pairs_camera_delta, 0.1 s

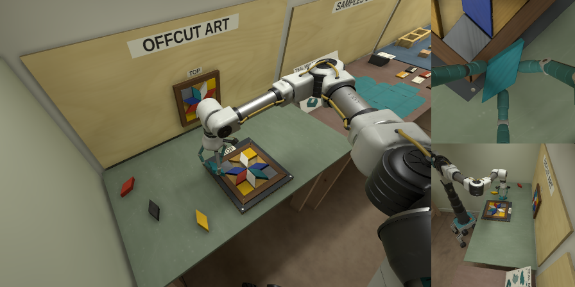R -3 101 861, 4 69 73, -67 56 -49, 40, tips 0 -29 199, 23 14 199, -21 12 199. Base. Camera 788, -5 -68 -73

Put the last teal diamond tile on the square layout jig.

position x=+59 y=-22 z=+22 rotation rx=-0.1 ry=-2.9 rz=-3.4 grip=-15 thumb thumb_x=+0 thumb_y=+6 thumb_z=-1 index index_x=-3 index_y=-6 index_z=-1 middle middle_x=+1 middle_y=-3 middle_z=+0 | base forward=+0 left=+0 turn_left=+0.0
